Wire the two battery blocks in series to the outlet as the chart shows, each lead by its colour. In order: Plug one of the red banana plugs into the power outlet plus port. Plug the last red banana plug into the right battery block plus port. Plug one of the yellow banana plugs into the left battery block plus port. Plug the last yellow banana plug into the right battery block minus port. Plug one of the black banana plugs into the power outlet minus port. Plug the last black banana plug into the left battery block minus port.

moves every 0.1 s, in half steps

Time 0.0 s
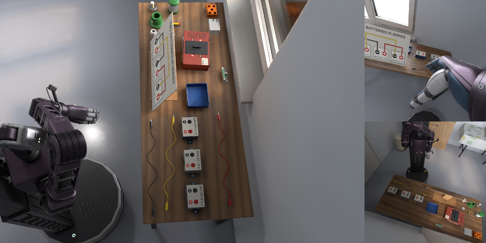C568 R423799381507590542598502480080t513490603i518589604m503590605r489590602l476588586e433727321

hold
R500496500
R500488500e500488500
R500476502e500474502
R500464502e500462502
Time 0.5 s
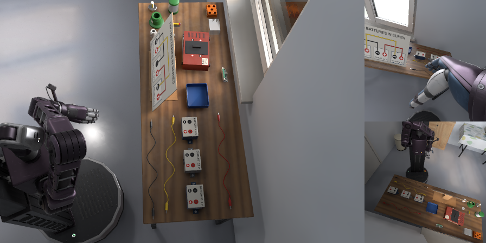C568 R423796381507590542598502480080t513490603i518589604m503590605r489590602l476588586e433725321

R498456502e500458500
R500444500e500454494
R500444500e500454494
R500450500e500454498
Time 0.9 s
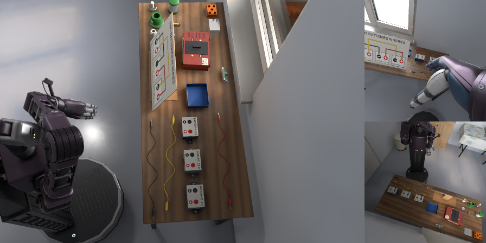C568 R423786381507590542598502480080t513490603i518589604m503590605r489590602l476588586e433716320

R498456502e500454502
R498456502e500454502
R500456502e500454500
R500458500e500456500
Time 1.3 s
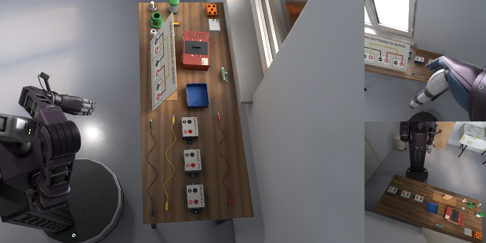C568 R423777381507590542598502480080t513490603i518589604m503590605r489590602l476588586e433707320

R500456500e500456500
R500456500e500456500
R500456502e500456500
R500458502e500456502
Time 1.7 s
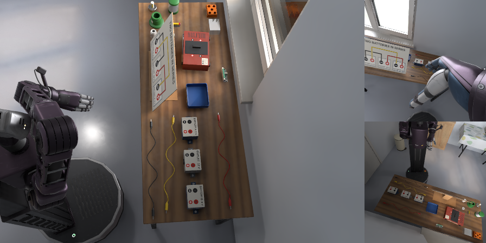C568 R423768381507590542598502480080t513490603i518589604m503590605r489590602l476588586e433698320

R500456502e500454502
R500456500e500454502
R498454500e500454500
R498454502e500454500
